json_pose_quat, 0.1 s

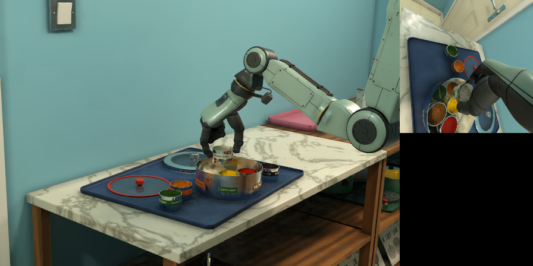R 564 65 129, 10 -28 -95, 61 77 -17, 33, tips 19 20 149, 19 92 150, 8 54 76, -14 52 67. Base. Camera -486 1218 566, 68 -69 -24, -71 -71 3
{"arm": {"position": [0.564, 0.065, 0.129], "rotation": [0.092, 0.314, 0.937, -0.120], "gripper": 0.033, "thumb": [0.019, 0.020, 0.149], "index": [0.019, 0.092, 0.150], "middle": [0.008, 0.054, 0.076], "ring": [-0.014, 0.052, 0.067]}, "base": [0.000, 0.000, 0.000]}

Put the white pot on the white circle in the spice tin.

{"arm": {"position": [0.588, 0.023, 0.127], "rotation": [0.094, 0.297, 0.942, -0.123], "gripper": 0.018, "thumb": [0.020, 0.041, 0.145], "index": [0.022, 0.072, 0.147], "middle": [0.008, 0.053, 0.076]}}
